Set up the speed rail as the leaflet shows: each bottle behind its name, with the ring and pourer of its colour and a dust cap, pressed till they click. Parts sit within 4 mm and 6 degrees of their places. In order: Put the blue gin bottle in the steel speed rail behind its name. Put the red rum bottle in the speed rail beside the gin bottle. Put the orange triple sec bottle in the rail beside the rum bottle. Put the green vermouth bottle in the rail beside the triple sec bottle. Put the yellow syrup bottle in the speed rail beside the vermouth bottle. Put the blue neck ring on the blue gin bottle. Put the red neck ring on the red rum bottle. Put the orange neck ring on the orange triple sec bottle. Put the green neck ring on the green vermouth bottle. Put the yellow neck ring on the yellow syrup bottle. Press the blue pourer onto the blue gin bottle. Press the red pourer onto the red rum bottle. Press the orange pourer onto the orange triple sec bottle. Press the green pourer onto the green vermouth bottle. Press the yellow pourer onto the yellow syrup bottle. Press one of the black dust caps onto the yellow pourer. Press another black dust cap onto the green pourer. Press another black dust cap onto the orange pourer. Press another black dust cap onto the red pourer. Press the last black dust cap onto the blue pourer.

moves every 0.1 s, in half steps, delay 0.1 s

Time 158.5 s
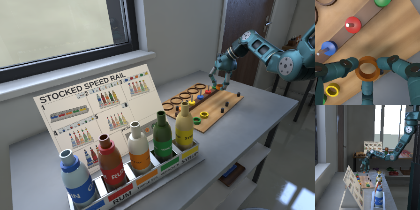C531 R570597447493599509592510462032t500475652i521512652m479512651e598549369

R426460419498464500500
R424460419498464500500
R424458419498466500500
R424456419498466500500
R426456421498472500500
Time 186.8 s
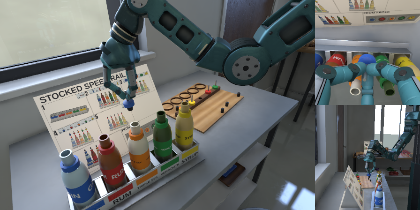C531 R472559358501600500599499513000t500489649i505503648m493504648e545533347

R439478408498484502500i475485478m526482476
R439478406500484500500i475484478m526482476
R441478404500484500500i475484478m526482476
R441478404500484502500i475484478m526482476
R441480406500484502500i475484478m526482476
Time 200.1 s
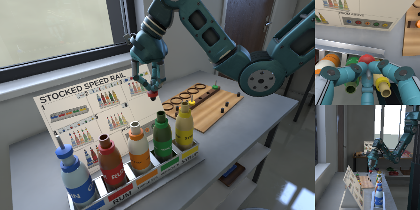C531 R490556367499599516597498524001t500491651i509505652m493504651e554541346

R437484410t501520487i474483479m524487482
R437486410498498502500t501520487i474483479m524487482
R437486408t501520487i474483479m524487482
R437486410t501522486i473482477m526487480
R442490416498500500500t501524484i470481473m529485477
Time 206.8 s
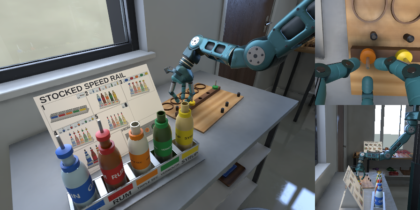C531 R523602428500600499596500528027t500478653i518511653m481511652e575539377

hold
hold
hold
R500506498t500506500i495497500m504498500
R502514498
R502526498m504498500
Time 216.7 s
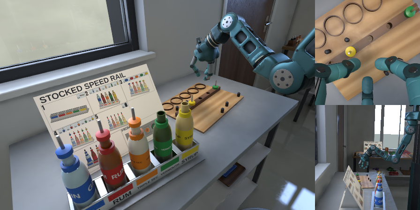C531 R551580444502595530595508470027t500479653i519511652m481511652e591550364

R563538588508498501500
R562538586508498501500
R562538586508500501500
R562538586508500501500
R562540584508498501500
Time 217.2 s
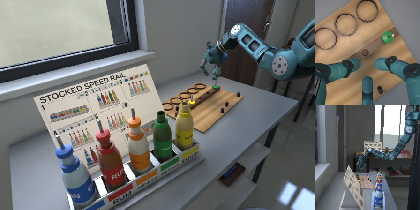C531 R568591466500593536595511471027t500479653i519511652m481511652e596545376

R558542576508498501500
R549546565508500501500
R529544540
R511538517
R500524502
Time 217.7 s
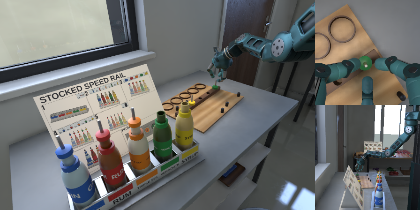C531 R578602480499592540595513472027t500479653i519511652m481511652e600537387

hold
hold
hold
R498506500t500503500i498499500m502499500
R498512500500498498500t500505500i496498500m504498500
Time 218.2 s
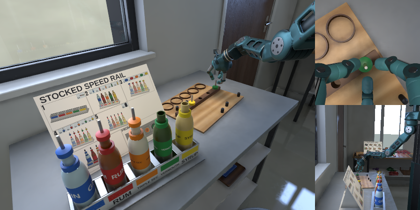C531 R578603480499591541595513472026t500479653i519511652m481511652e600537388

R496524500t500505500m504498500
R496530502i496498500m504498500
R498526500t500505498i495497498m506497497
R500518500t500501500i499499500m502499500
Rt500499501
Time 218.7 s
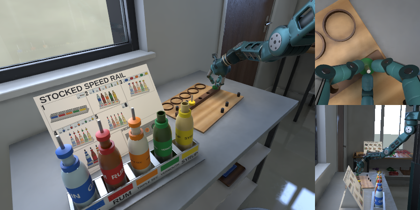C531 R577609480500591540595512473012t500486652i513507651m488507651e599535391

R500502500t500498501
hold
Rt500505500i497498501m504498500
R500500500
Rt500505500i496498500m505497500
Rt500506500i495497500m505497500
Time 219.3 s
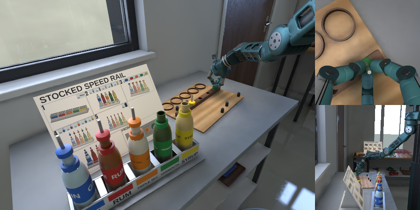C531 R577610480500591540595512473007t500489653i511507653m490506653e599534391

Rt500501500i499499500m505497500
Rt500507496i491495495m508495495
Rt500518488i476486482m522487483
Rt500528480i466480469m532482469
R500490502t500529479i464479466m533481468
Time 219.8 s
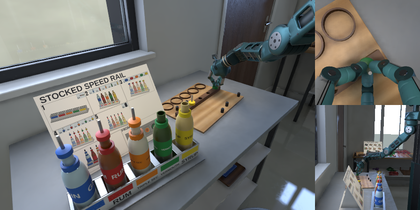C531 R577610480500592540595512473001t500492652i510506652m494504651e599534391

R500474502
R496450496
R491424487502498500500i464479466
R479420461500492500500t500527480m531482470
R465436432498488498500
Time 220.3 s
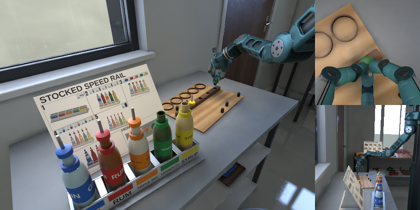C531 R575596477499591541596513475000t500493651i510506652m494503651e599541383

R453452411496484498500
R447458404496482498500
R445460404496482500500
R447462404496482500500
R447462406494482498500
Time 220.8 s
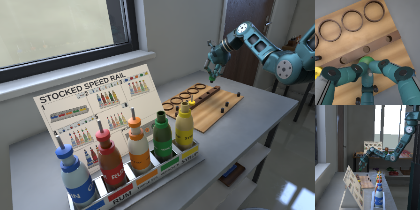C531 R562584453494592538599511489000t500493651i510506652m494503651e596550367

R445460406494484498500
R443460406496490500500
R441460406496498500500
R439460406496504498500
R439458408496508498500t501527481i464478465m531483471
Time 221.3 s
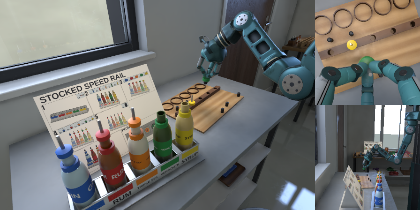C531 R548574429493593535599510495000t500493651i510506652m494503651e593554355

R439458410496510500500
R439458412494508500500
R439458412494508500500
R439458410496508500500t501527481i464478465m532483471
R439462408496508500500t501527481i464478465m532483471
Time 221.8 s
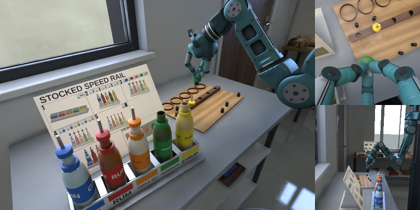C531 R532563406495595532599509486000t500493651i510506652m494503651e587554350

R439464408496508498500t501527481i464478465m532483471
R439468408t501527481i464478465m532483471
R439472406496496500500t501527481i464478465m532484471
R441476404496488500500t501527481i464478464m532484471
R443478404496484500500t501527481i464478464m532484471
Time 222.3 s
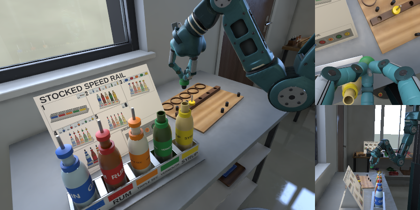C531 R517555382496595530599508486000t500493651i510506652m494503651e576552345

R443482402496484500500t501527481i464478465m532484471
R443484402496484500500t501527481i465478465m532484471
R445488406496486500500t501527481i465478465m532484471
R449494413496486498500t501527481i465478465m532484471
R463506435496490500500t501527481i465478465m532484471
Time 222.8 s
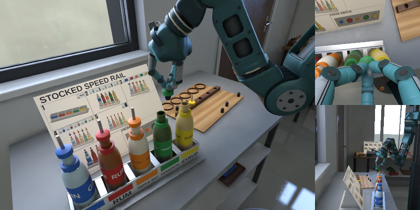C531 R502552357493596527600508499000t500493651i510506652m494503651e566548337

R479520463498494500500t501527481i465478465m532484471
R493524488t501527481i465478465m532484471
R500514498t501527481i465478465m532484471
Rt501527481i465478465m532484471
Rt501527481i465478465m532484472
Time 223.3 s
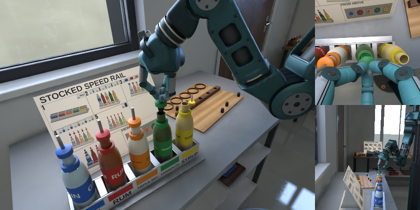C531 R499555352492596526600508502000t500493651i510506652m494503651e567549335

Rt501527481i465478465m532484472
R498502500t501527481i465477465m532484472
R498506500502500498500t501526481i465477465m532484472
R498514500504500498500t502526481i465477465m531485472
R498522500t502527481i465477464m531485472
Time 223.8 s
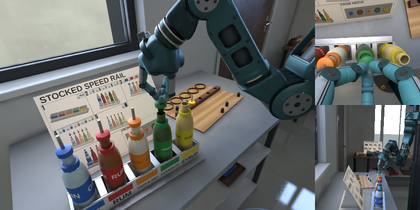C531 R499557352493596527600507502000t500492651i510506652m494503651e567549334

R500528498t502527481i465477464m531485472
R500526498t502526481i465477464m531485472
R500522500t502526481i465477464m531485472
R500520500t502526481i465477464m531485472
R500518500t502526481i465477464m531485472
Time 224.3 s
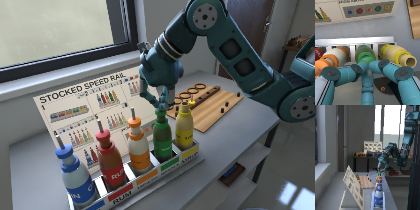C531 R499562352493596527600507502000t500492651i509505652m494503651e571551334

R500524500t502527481i465477464m531485473
R500526502t502526482i465477465m531485474
Rt500527480i465480468m532482470
R500524500
hold
hold
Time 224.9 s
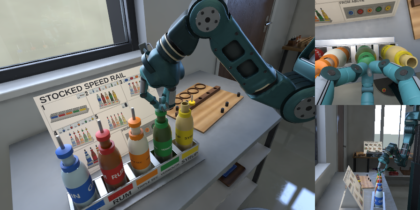C531 R499562352492596528600508502000t500492651i510506652m495503650e571551334

R500516500500500498500
R500508500500500500500t500521486i471484478m525486479
R500504500t500508496i489494494m509495494
R500502500t500499500i500500501m500500499
R500500500t500499500i501500500m499500500
R500498500t500498500i501501500m499500500
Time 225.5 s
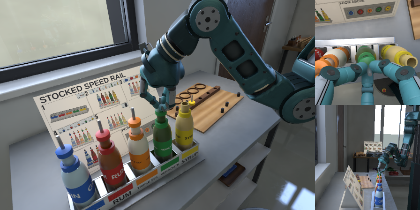C531 R499562352491596528600508502004t500491651i511507653m493504651e571551334

R500486500i501501499m499501500
R500468502t500495500i504502499m494503500
R502440506500500502500t500490500i508505499m490506500
R507424516t500491501i506503500m491505501
R521442541498500500500t500494501m494504502
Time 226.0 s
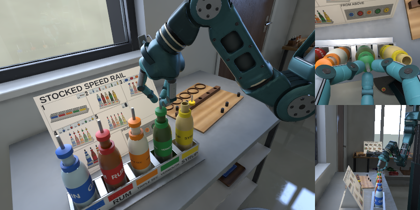C531 R499553353491596528600509502019t500482652i517510652m486508651e565548335

R535474566494500500500
R544502585494500502500m498501501
R549518595494500502500
R549530597494500502500
R547536593494500502500
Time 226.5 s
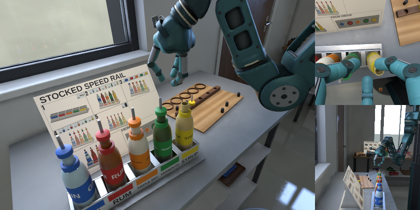C531 R509550372489597523599511502027t500479652i519511652m481511653e571550346

R543542589494500502500
R541546587496500502500
R539552587496500502500
R537556588496500502500
R536562586494502502500
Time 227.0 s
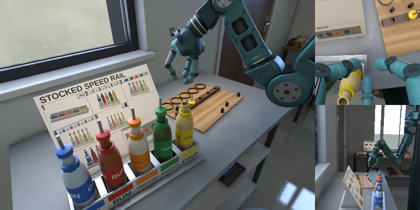C531 R520562394487597518599513502027t500479652i519511652m481511653e583553352

R534562584494502504500
R532562584496500504500
R532560584496500502500
R532560584496500502500
R534562584496500504500
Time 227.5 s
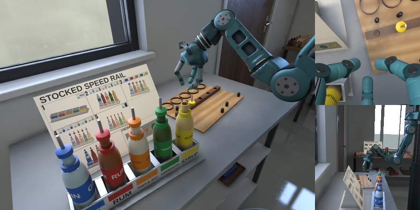C531 R529578416484598513599516500027t500479652i519511652m481511653e587552359

R532562586496496504500
R530562584496490502500
R526564578496484502500
R523566564496482502500
R513556539
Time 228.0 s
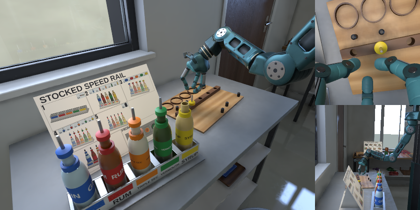C531 R536595437481598507598519508027t500479652i519511652m481511653e588545374

R505542514500496500500
R500524500
hold
hold
hold
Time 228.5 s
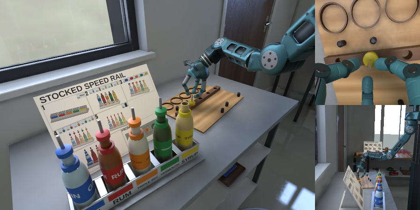C531 R537602441480598506598519511027t500479652i519511652m481511653e588543377

R502506500t500503500i499499501m503498500
R502514500t500505500i497498501m505497500
R502526500t500505500i496498500
R500532500t500502499i496498498m503498498
R500528500t500508497i489494495m511494495
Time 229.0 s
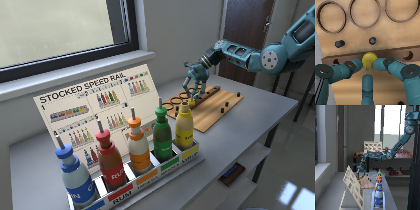C531 R538606441480598506598519511018t500483652i516509653m485508653e588543378

R500520500t500502499i498499499m502499499
Rt500505498i494497497m506497497
Rt500496502i504502503m495503503
hold
Rt500502499i497498499m503498499
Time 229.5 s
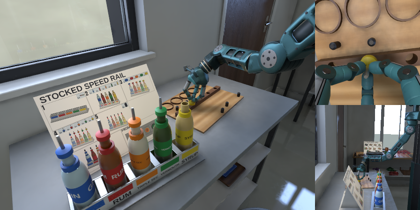C531 R538610441480598506598519511010t500486651i512507651m489506651e588543378

Rt500517491i480489487m520488487
Rt500501501i499500501m501500501
Rt500500501i499499500m501500500
Rt500511494i485491490m515491490
Rt500524484i471483476m528484476
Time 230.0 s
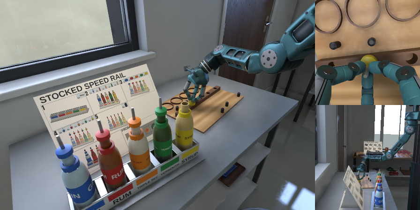C531 R538609441480598506598519511005t500488652i509505651m492505651e588543378

R500494500t500526482i469482472m530483472
R500478500m529483473
R498454496i471483473m528484474
R495426486m528484475
R492416467500498498500
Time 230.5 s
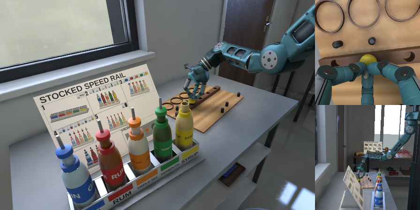C531 R537603440480598506598519511001t500490650i507504650m494503649e588544376

R485422439500496498500
R478432419500496498500
R475438412498496498500
R475438412498496496500
R476440414
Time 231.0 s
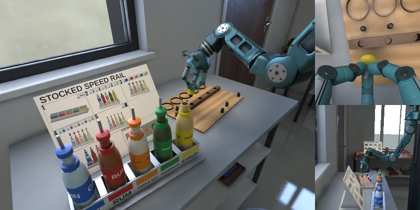C531 R533584423481598506597518514000t500490650i507504650m494503649e588550364

R474440414498500498500
R473442412498502498500
R473440412498504498500
R473440410498504496500
R473440412498504496500
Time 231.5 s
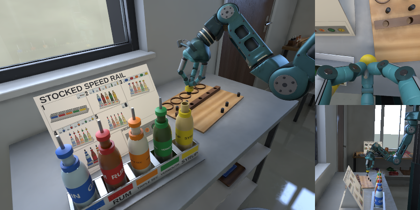C531 R526568400484598506598516512000t500490650i507504650m494503649e585552355

R473442412498504498500
R473444412498504498500
R475448408
R477460407498498498500
R483476411498492498500t500525482i471482473m527484476
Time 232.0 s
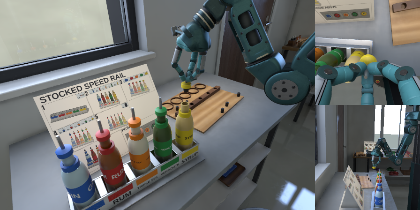C531 R520554377486599506599514509000t500490650i507504650m494503649e577551350

R489498431498492496500i471482473m527484476
R495514458498494498500i471482473m527484476
R499518484i471482473m527484476
R500510498i471482473m527484476
R500504500i471482473m527484476
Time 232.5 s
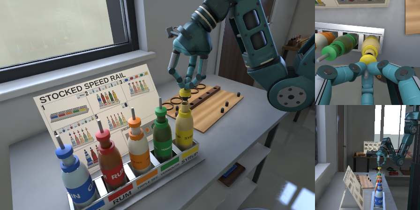C531 R518555364487599504598512514000t500490650i507504650m494503649e578552346

Ri471482473m527484476
Ri471481473m527484476
Ri471481473m527484476
Ri471481473m527484476
R500506500502500500500i471481473m527484476
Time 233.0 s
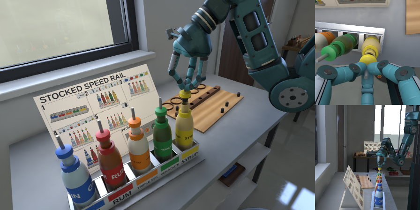C531 R518555364487599504598512514000t500490650i507504650m494503649e578553346

R500516500i471481473m527484476
R500524500502500500500i471481473m527484476
R500526500i471481473
R500524500i471481473
R500520500i471481473
